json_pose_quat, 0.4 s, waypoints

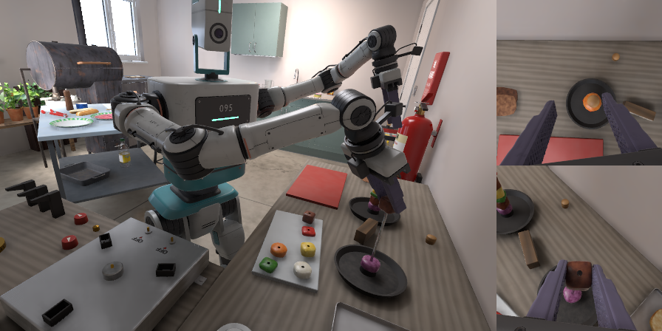R 614 122 217, 26 56 -79, 91 -42 0, 34. L 472 437 334, 32 20 -93, 54 -84 0, 65. Base. Camera 762 -461 490, -68 63 -39, 66 75 6
{"right": {"position": [0.614, 0.122, 0.217], "rotation": [0.175, -0.798, -0.507, -0.274], "gripper": 0.034}, "left": {"position": [0.472, 0.437, 0.334], "rotation": [0.054, -0.941, -0.278, -0.185], "gripper": 0.065}, "base": [0.000, 0.000, 0.000]}

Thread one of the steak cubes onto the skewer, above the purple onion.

{"right": {"position": [0.614, 0.122, 0.134], "gripper": 0.033}, "left": {"position": [0.472, 0.438, 0.334]}}
